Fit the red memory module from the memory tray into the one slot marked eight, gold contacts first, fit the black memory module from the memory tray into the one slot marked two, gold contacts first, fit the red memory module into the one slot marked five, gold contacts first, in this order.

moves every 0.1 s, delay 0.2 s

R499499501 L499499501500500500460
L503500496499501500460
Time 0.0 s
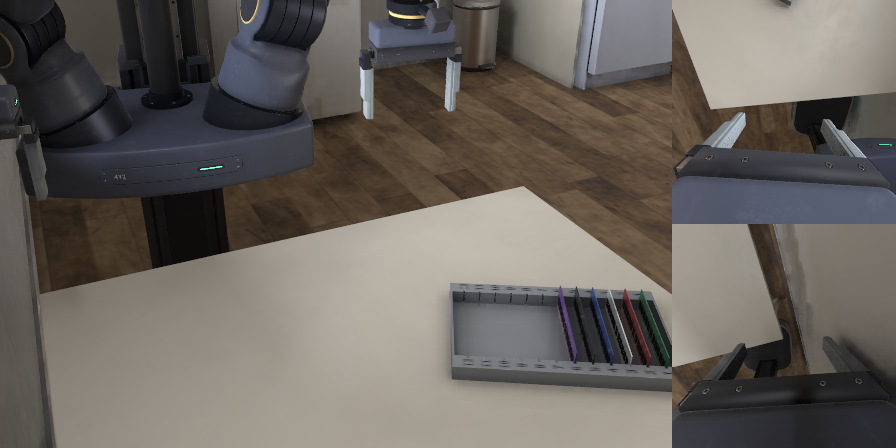C530 R394603447500600500402500482110e408502512 L522603508500600500402500481110e502497567

L509501489499501500460
L517502480498502500500
L523503471497503499460
L528504465496504499460
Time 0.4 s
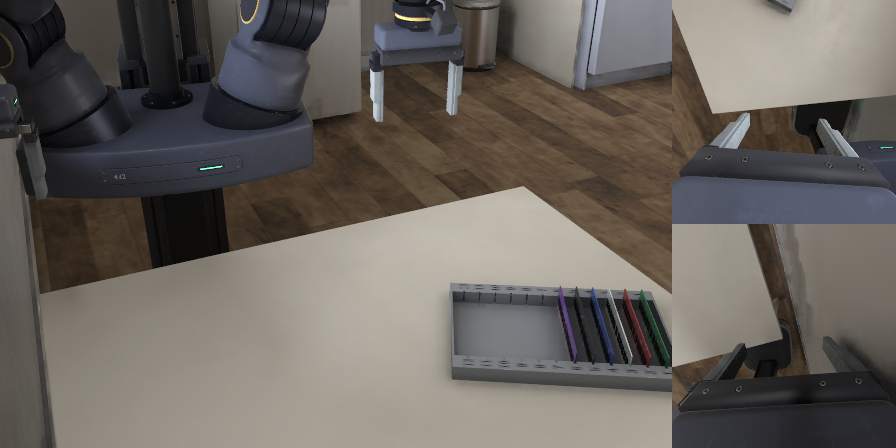C530 R394603447500600500402500482110e408502512 L526604503500600499401499483083e504497562

L531505461496504500460
L531506461496504500460
L532507460496504499473
R499500501 L531507460495505499500
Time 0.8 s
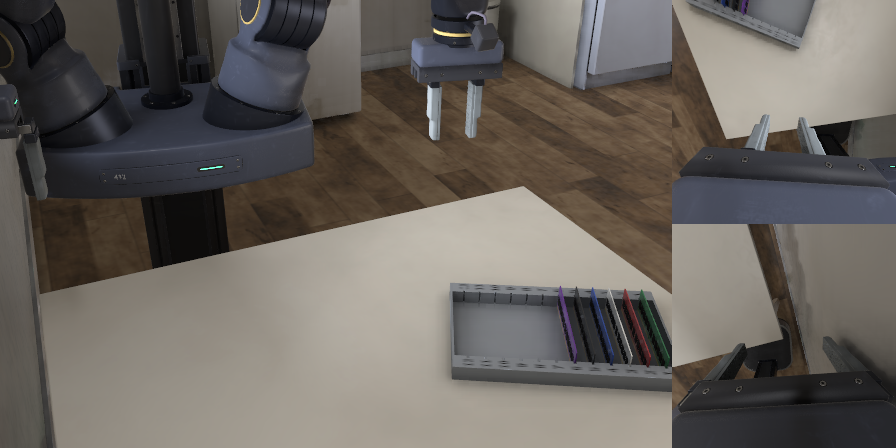C530 R394603447500600500402500482110e408502512 L539606487499600494401499489025e511500546

L531508461495505499500
L532509460495504499500
L531509461496504499500
L531510461496504499500
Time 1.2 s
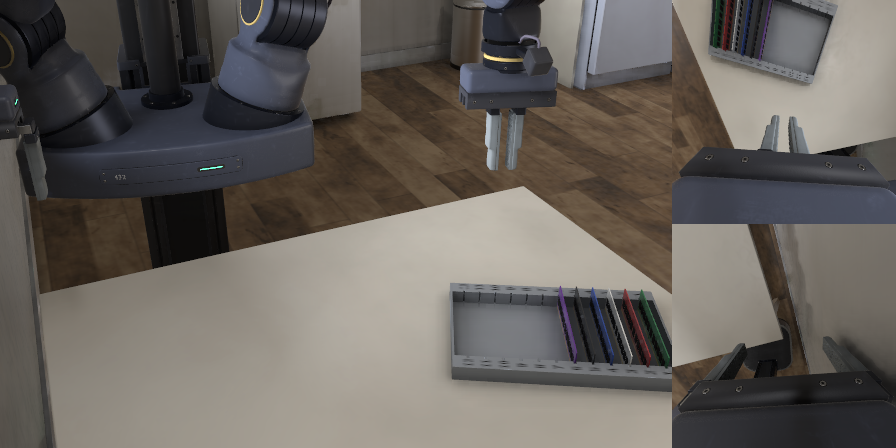C530 R394603447500600500402500482110e408502512 L552610469499599488400499496013e519507532

L530511461495504499500
L530512462495504500500
L530512462496505500500
L530514462496505499500
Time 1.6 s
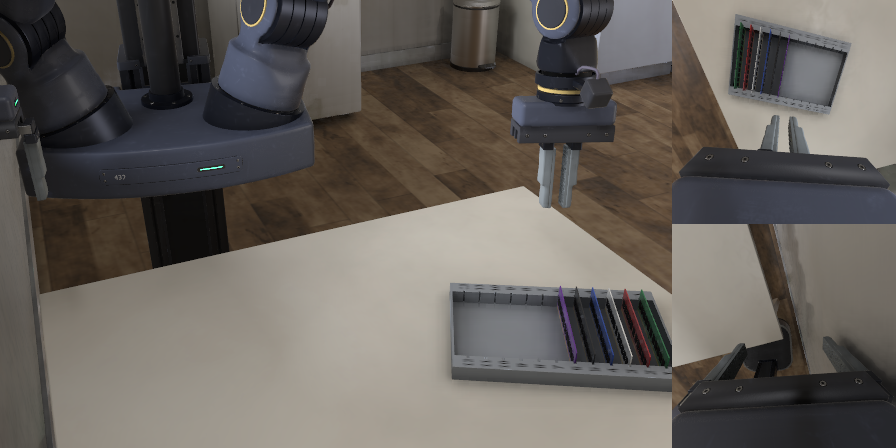C530 R394603447500600500402500482110e408502512 L566615452498598482400499502013e528520519

L530516461495504499500
L526516467495503499500
L522516472496503499500
L515513480497503499500
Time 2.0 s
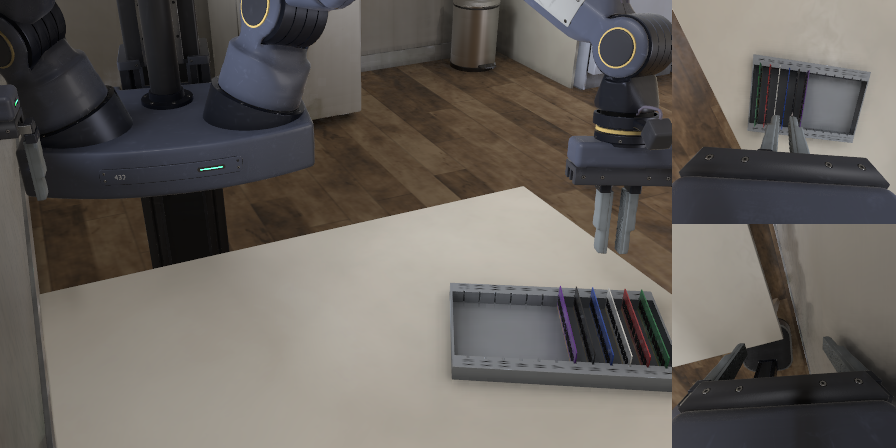C530 R394603447500600500402500482110e408502512 L578623436497597477400499508013e535537508

L510510487
L505505493
L502501497
hold
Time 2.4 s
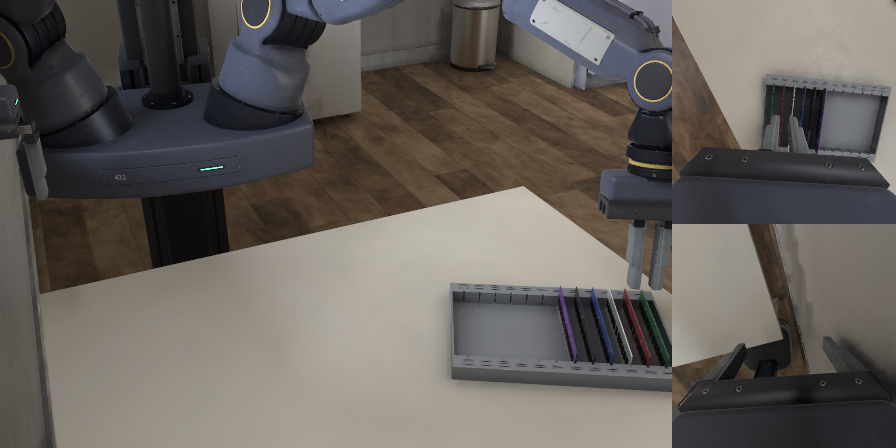C530 R394603447500600500402500482110e408501512 L583627429497597475401500511013e537549503

hold
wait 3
L497498501
hold
hold
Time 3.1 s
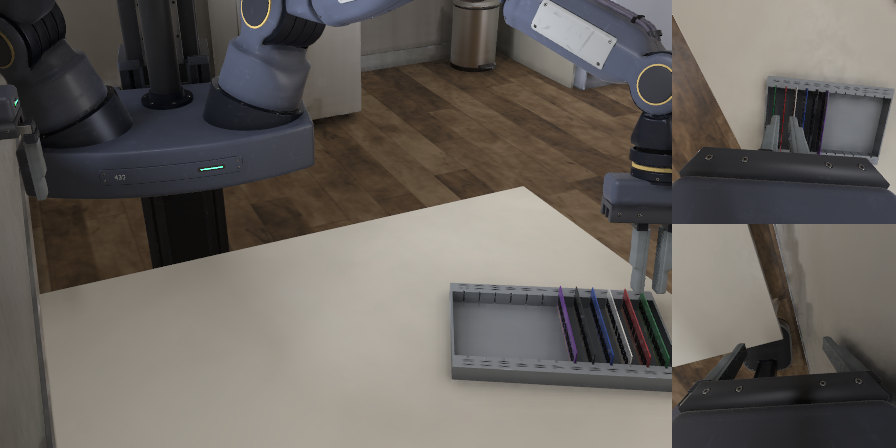C530 R394603447500600500402500482110e408502512 L583628429497597475401500511013e537549503

L499498501
hold
L499500502
L499507505499501500500
L500516507
L500522507500501500500
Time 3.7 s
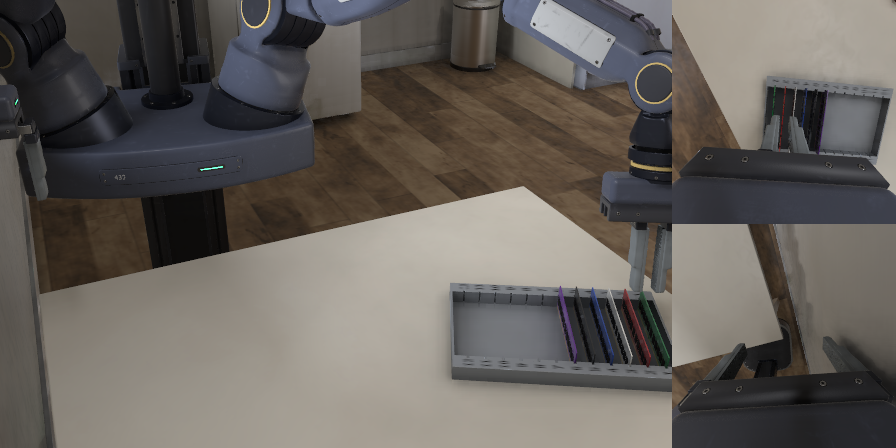C530 R394603447500600500402500482110e408502512 L583628429497597475401500511013e537549503

L500525506
L500519504
L499513502
L499508501
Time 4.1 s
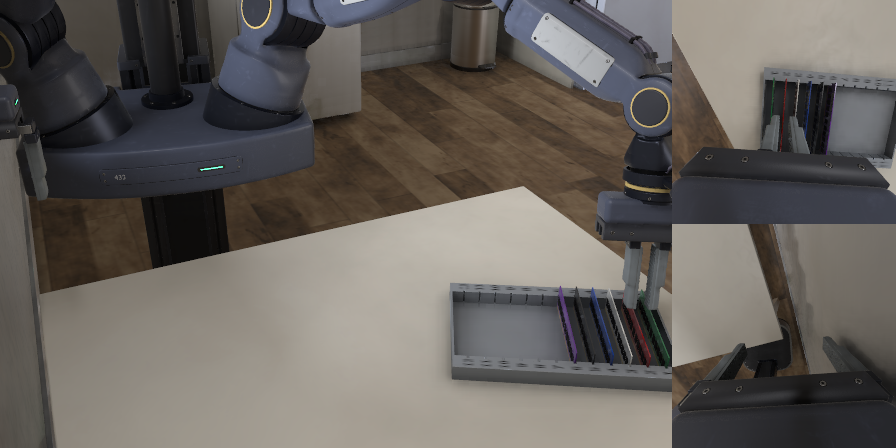C530 R394603447500600500402500482110e408502512 L584638432497597475401500513013e539552504

L499507501
L499504501
L499502501
hold
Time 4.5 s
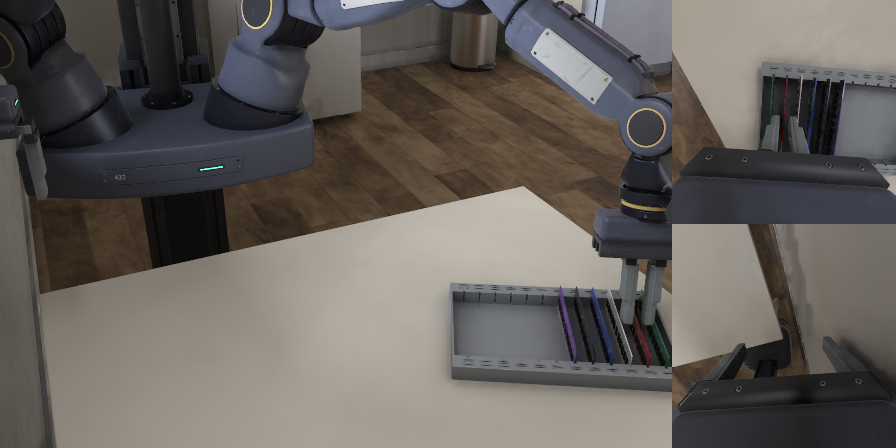C530 R394603447500600500402500482110e408502512 L584642432497597474401500513013e539554503

hold
L499499501500500500487
hold
hold
hold
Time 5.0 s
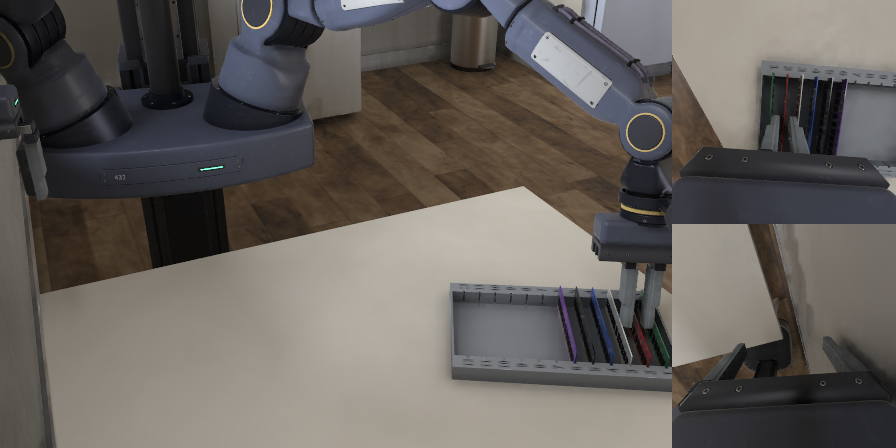C530 R394603447500600500402500482110e408502512 L584642432497597475401500513013e540555503

hold
hold
L499494501
L499490501
L499485500
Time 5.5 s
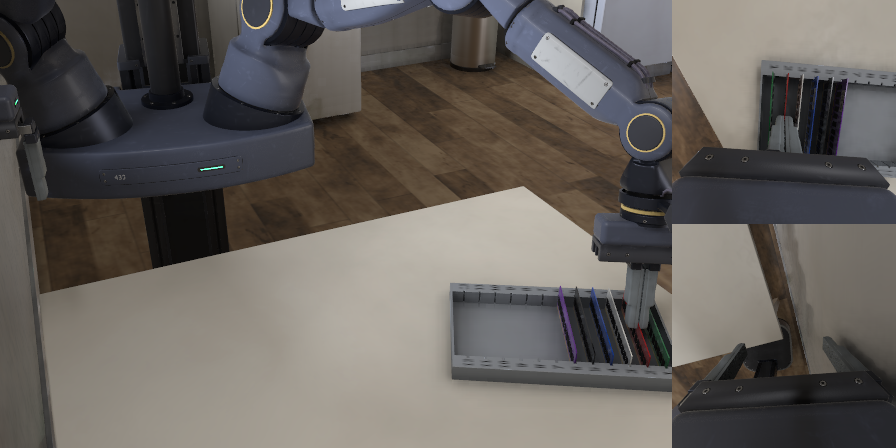C530 R394603447500600500402500482110e408502512 L584642432496597475401500513000e539554503

L497482501
L492479502
L484479503
L472483503
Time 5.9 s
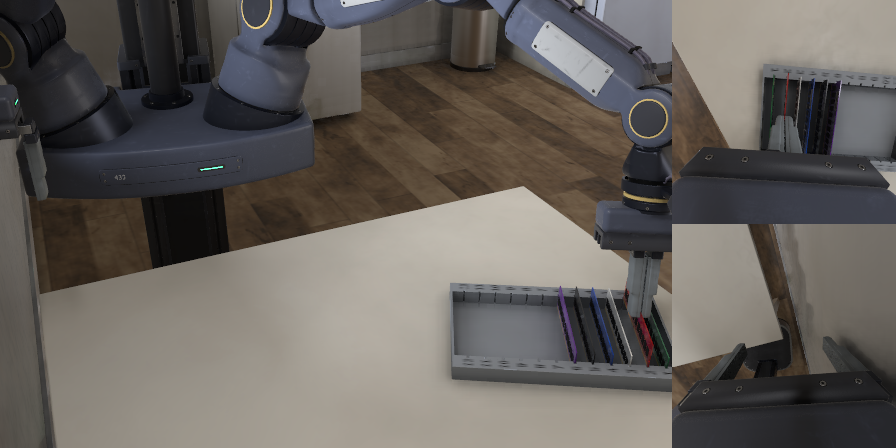C530 R394603447500600500402500482110e408502512 L583636432497597474401500512000e538549504

L462488504
L457494505
L455499506
L459505506
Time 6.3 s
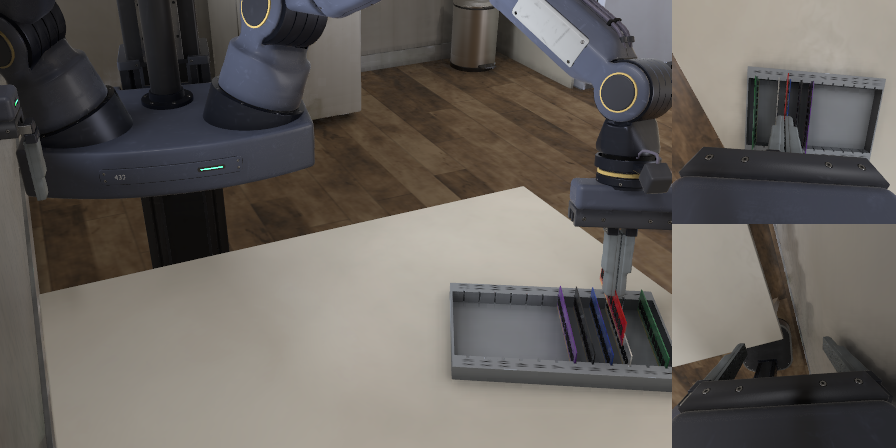C530 R394603447500600500402500482110e408502512 L571630433497597474401500512000e533536507

L466509505
L478511503
L488510502
L494508501
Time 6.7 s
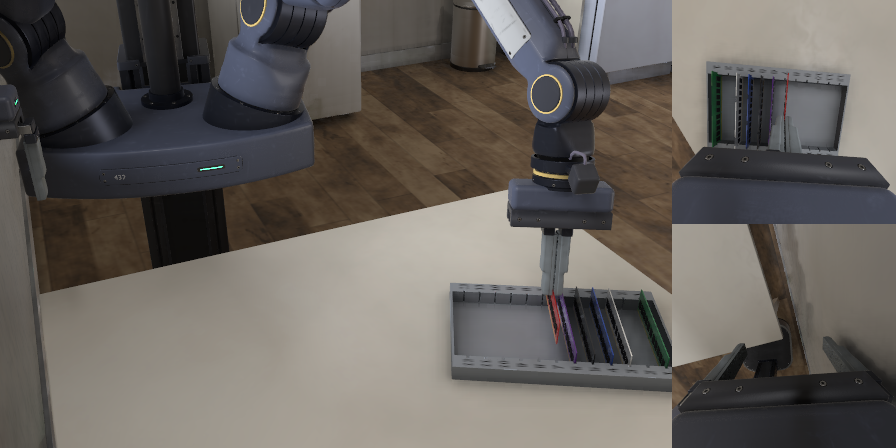C530 R394603447500600500402500482110e408502512 L556633436497597474401500512000e529530508

L498504500
hold
hold
L499499501
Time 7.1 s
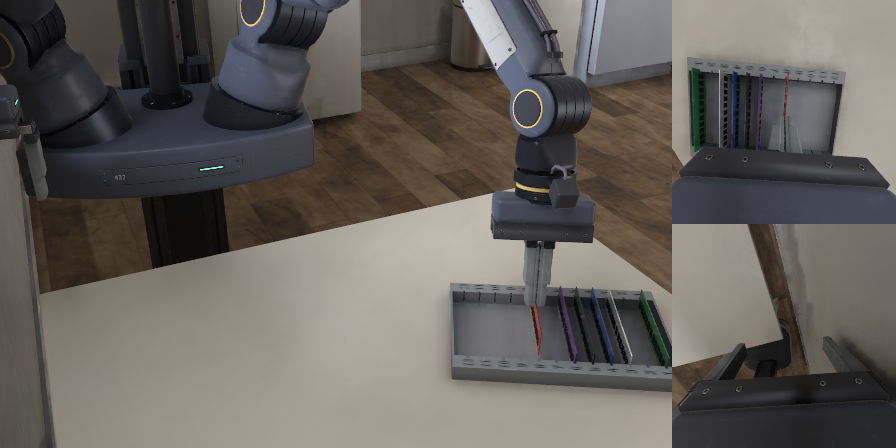C530 R394603447500600500402500482110e408502512 L554637436497597475401500512000e529531507

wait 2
L499500501
L499502500
L499503500
L499503501
L499504501
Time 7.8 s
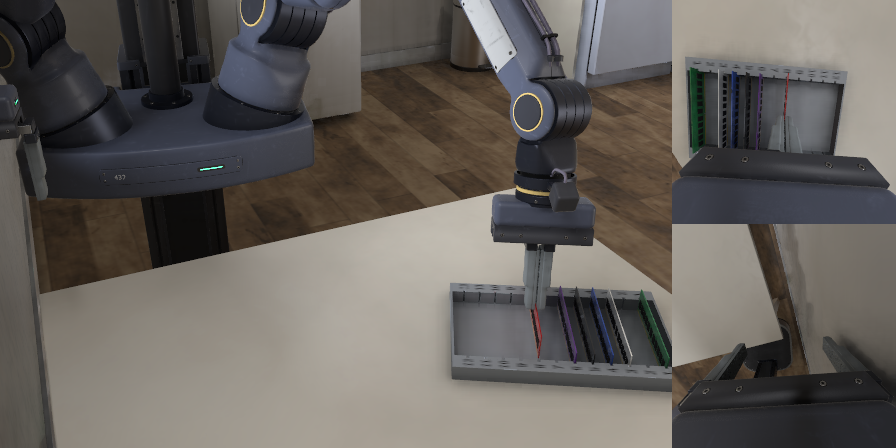C530 R394603447500600500402500482110e408502512 L554638436497597475401500513000e529532507

L499505501
L499506501
L499506501
L499506501
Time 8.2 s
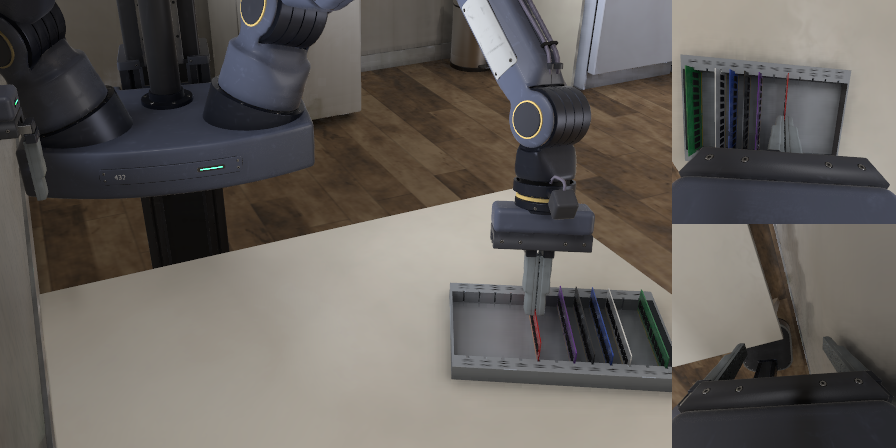C530 R394603447500600500402500482110e408502512 L554640436497597475401500513000e530533506

L499505500
hold
L499500501
hold
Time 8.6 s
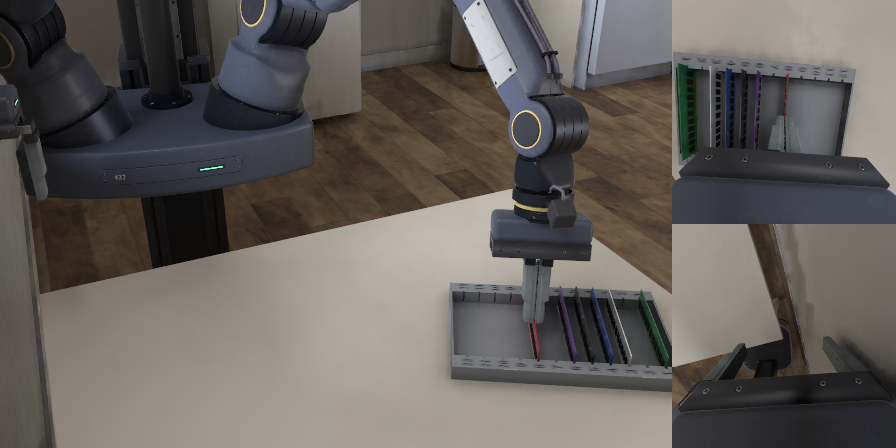C530 R394603447500600500402500482110e408502512 L554642436497597474401500513000e530535505

hold
L499500501500500499512
hold
L499500501500500500500
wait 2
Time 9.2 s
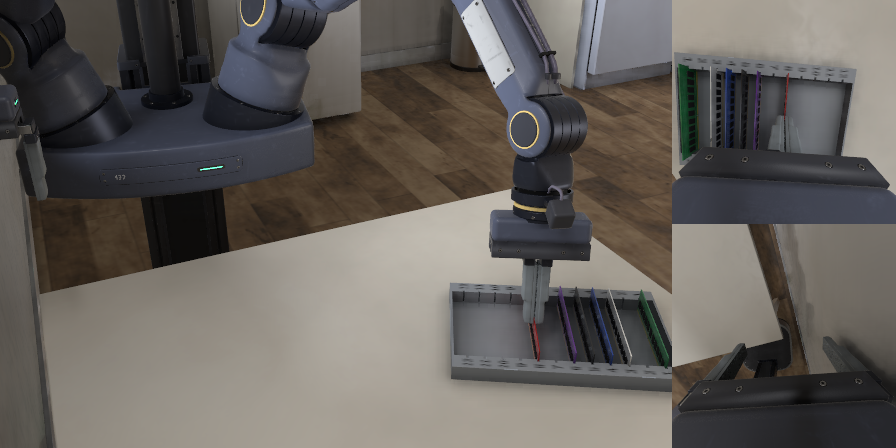C530 R394603447500600500402500482110e408502512 L554642436497597474401500513000e530534505

hold
hold
hold
hold
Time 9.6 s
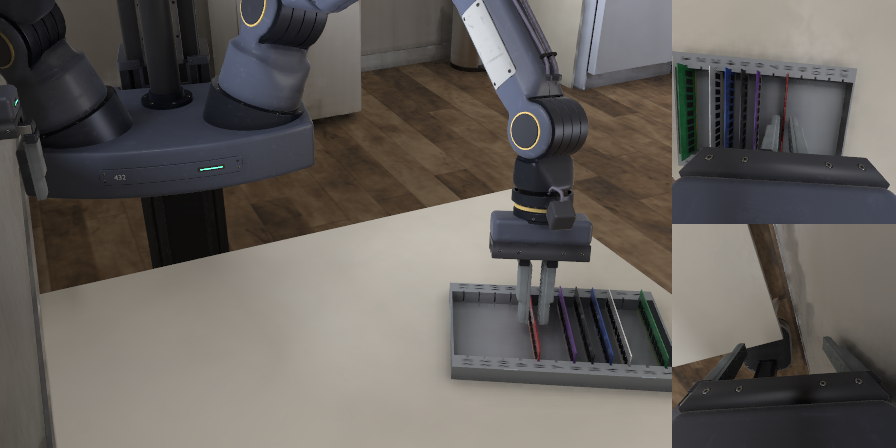C530 R394603447500600500402500482110e408502512 L554643436497597475401500513012e530535505

L499496501
L499492501
L499487501
L501484501
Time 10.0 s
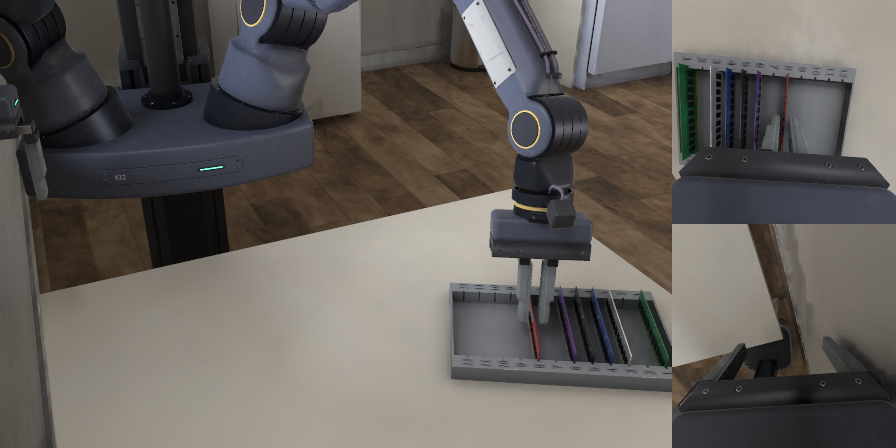C530 R394603447500600500402500482110e408502512 L554641436497597474401500513012e530534506

L509483499
L519486498
L529493497
L532500497
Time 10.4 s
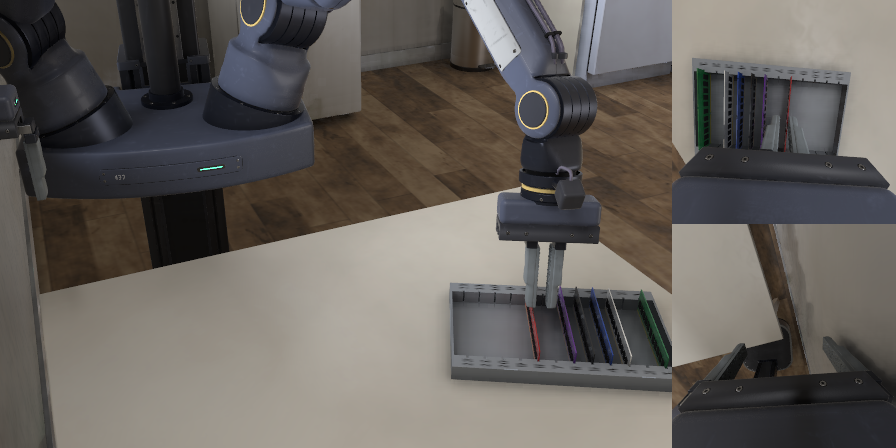C530 R394603447500600500402500482110e408502512 L558635435497597474401500512012e530532507

L524505498
L513507499
L504505500
L501502500
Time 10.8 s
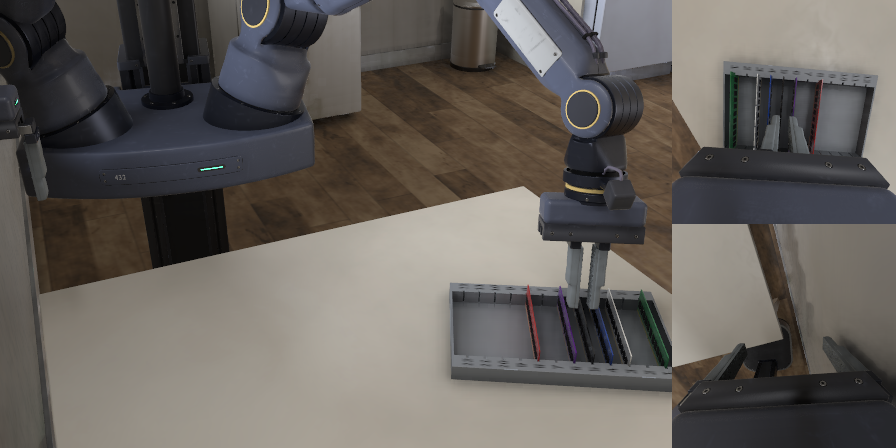C530 R394603447500600500402500482110e408502512 L568637434497597475401500513012e534539506

hold
L499499501
hold
hold
L498503500
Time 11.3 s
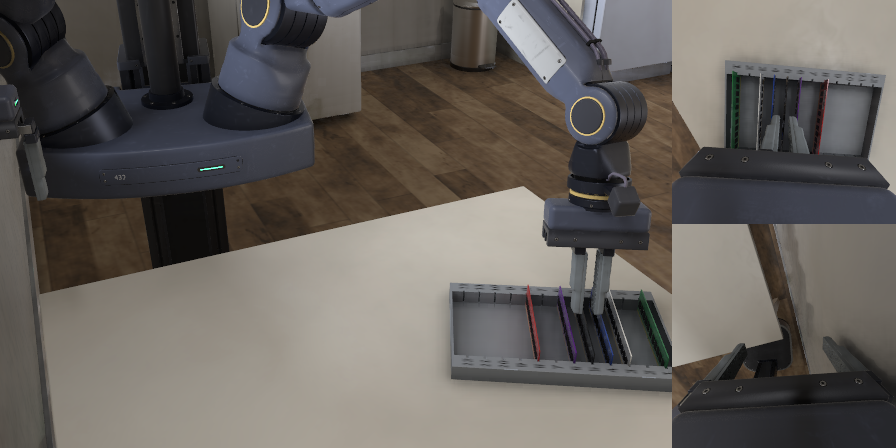C530 R394603447500600500402500482110e408502512 L569638434497597475401500513012e535540506

L498507500
L499508501
L499506501
L499505501
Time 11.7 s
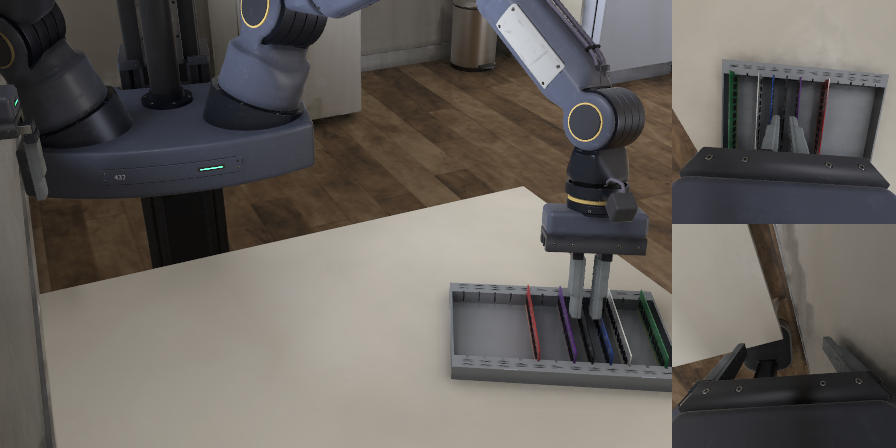C530 R394603447500600500402500482110e408502512 L569640434497597475401500513012e535541505

L499503501
hold
hold
L499499501500500500488
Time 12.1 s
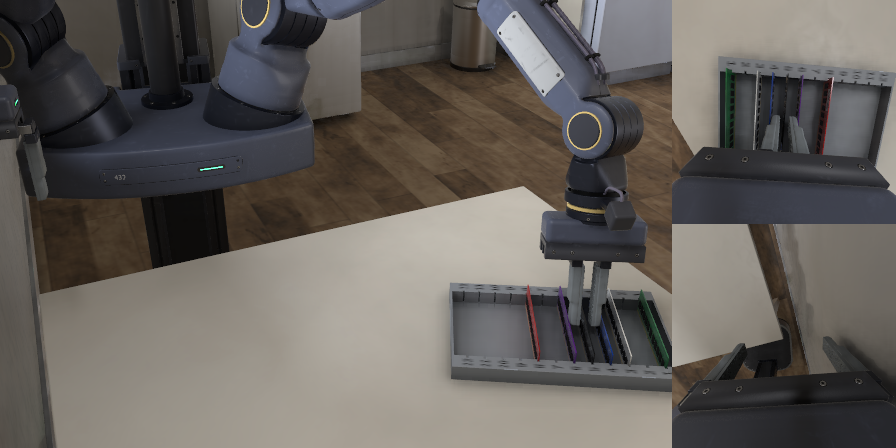C530 R394603447500600500402500482110e408502512 L569642434497597475401500513012e535542505

hold
hold
hold
hold
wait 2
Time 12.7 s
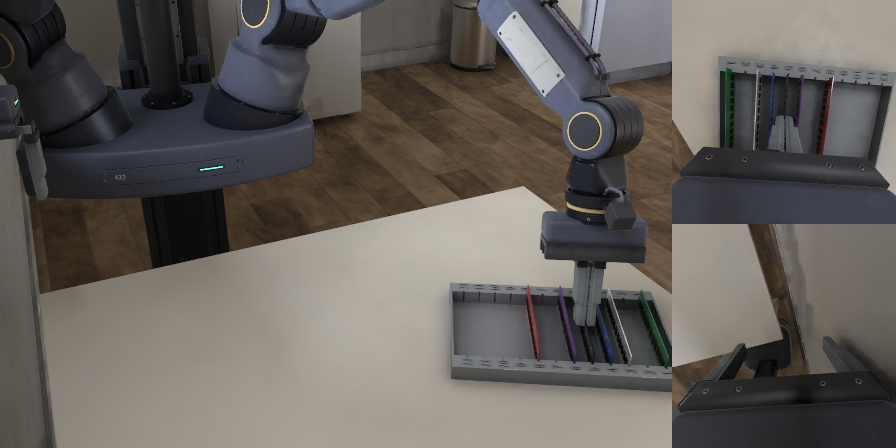C530 R394603447500600500402500482110e408502512 L569642434497597475401500513000e535542505

hold
L499495500
L499490500
L499485501
L499481501
L504478500
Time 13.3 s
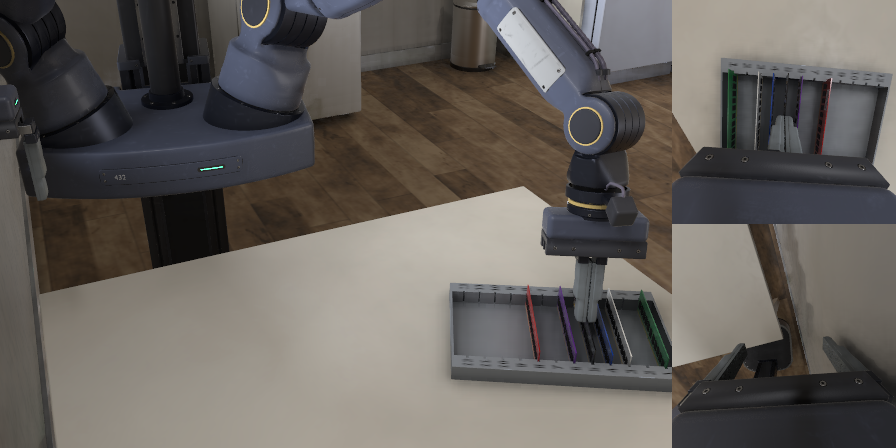C530 R394603447500600500402500482110e408502512 L569639434497597475401500513000e535541506

L511477499
L519483499
L524491499
L525501498
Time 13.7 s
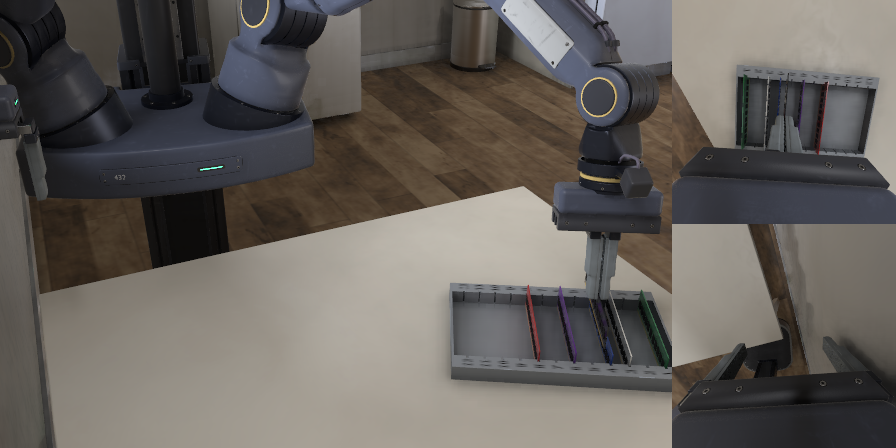C530 R394603447500600500402500482110e408502512 L573631433497597475401500512000e535540507

L522508498
L514512499
L508512500
L502508500
